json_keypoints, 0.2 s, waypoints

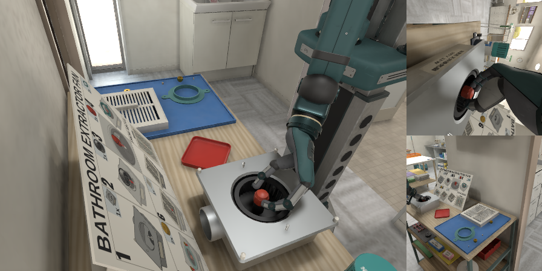R 562 321 84, 74 -16 -66, 13 99 -9, 31, tips 15 23 124, 21 70 126, 4 70 125. Base. Camera 837 544 496, -38 -67 -64, -89 45 5
{"arm": {"points": [473.0, 339.9, 162.9, 558.2, 295.6, 86.6, 564.9, 346.2, 81.8], "thumb": [15.1, 23.4, 124.4], "index": [21.0, 69.5, 125.9], "middle": [3.8, 69.6, 125.2]}, "base": [0.0, 0.0, 0.000]}

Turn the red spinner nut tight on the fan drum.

{"arm": {"points": [474.3, 341.1, 163.3, 559.4, 301.5, 85.8, 565.0, 342.0, 82.2], "thumb": [15.1, 28.4, 124.4], "index": [21.0, 62.5, 124.9], "middle": [3.7, 64.6, 125.2]}}
